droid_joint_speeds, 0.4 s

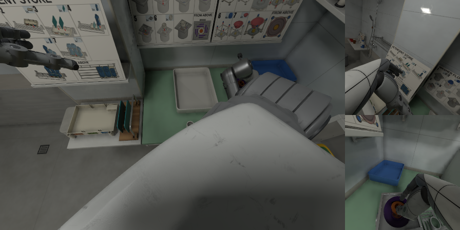R joints -12 23 38 97 -16 -85 107, 234 -789 144, 29 -31 -91, -71 -70 1, 8, tips 16 34 134, 17 67 135, 7 48 70, -11 45 62. L joints 148 59 -99 144 -115 56 -4, 404 -20 635, 27 -76 -59, -94 -34 0, 104, tips 9 10 133, 25 -112 135, 7 -113 135, -11 -113 131. Torso joints 921. Base. Camera 101 -46 781, 35 -32 -88, -67 -74 0

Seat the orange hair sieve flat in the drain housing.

[-0.41, -0.16, 0.06, 0.41, 0.24, 0.23, -0.25, 0.71, -0.004, -0.024, 0.000, 0.000, 0.029, -0.001, 0.000, -0.001, 0.013, 0.000, -0.005, 0.013, 0.01, 0.01, 0.00, 0.00, 0.01, 0.00, -0.01, 0.00, 0.000, 0.000, 0.000, 0.000, 0.000, 0.000, 0.000, 0.000, 0.000, 0.000, 0.000, 0.000, -0.002, 0.000, 0.000, 0.000]
